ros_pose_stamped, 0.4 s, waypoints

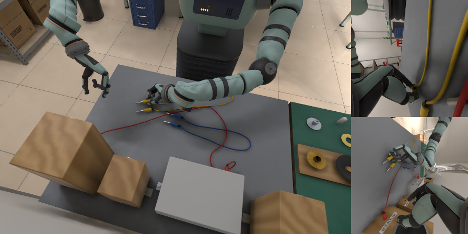R 592 -315 155, 66 -2 -75, -6 99 -9, 26, tips 12 13 104, 12 65 105, 5 37 62. L 487 -188 16, 30 -63 -71, 91 42 0, 4, tips 13 -26 105, 13 -49 106, 5 -37 62. Base. Camera 897 -2 635, -50 -9 -86, -23 97 3
right_pose: {position: {x: 0.5920, y: -0.3155, z: 0.1553}, orientation: {x: -0.046, y: 0.934, z: -0.029, w: 0.353}}
right_gripper: {position: 0.0257}
right_thumb: {thumb_x: 0.0120, thumb_y: 0.0127, thumb_z: 0.1041}
right_index: {index_x: 0.0124, index_y: 0.0654, index_z: 0.1052}
right_middle: {middle_x: 0.0054, middle_y: 0.0367, middle_z: 0.0621}
left_pose: {position: {x: 0.4865, y: -0.1881, z: 0.0159}, orientation: {x: 0.500, y: 0.779, z: -0.202, w: 0.320}}
left_gripper: {position: 0.0041}
left_thumb: {thumb_x: 0.0126, thumb_y: -0.0262, thumb_z: 0.1047}
left_index: {index_x: 0.0131, index_y: -0.0492, index_z: 0.1057}
left_middle: {middle_x: 0.0054, middle_y: -0.0366, middle_z: 0.0623}
base: {forward: 0.0000, left: 0.0000, turn_left: 0.000}

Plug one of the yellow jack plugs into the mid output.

right_pose: {position: {x: 0.5924, y: -0.3150, z: 0.1551}, orientation: {x: -0.041, y: 0.935, z: -0.029, w: 0.352}}
right_gripper: {position: 0.0254}
right_thumb: {thumb_x: 0.0122, thumb_y: 0.0128, thumb_z: 0.1041}
right_index: {index_x: 0.0126, index_y: 0.0657, index_z: 0.1049}
right_middle: {middle_x: 0.0053, middle_y: 0.0364, middle_z: 0.0627}
left_pose: {position: {x: 0.5089, y: -0.1387, z: 0.0673}, orientation: {x: 0.446, y: 0.811, z: -0.183, w: 0.330}}
left_gripper: {position: 0.0000}
left_thumb: {thumb_x: 0.0137, thumb_y: -0.0351, thumb_z: 0.1023}
left_index: {index_x: 0.0141, index_y: -0.0423, index_z: 0.1034}
left_middle: {middle_x: 0.0055, middle_y: -0.0367, middle_z: 0.0572}
base: {forward: 0.0002, left: -0.0006, turn_left: 0.000}
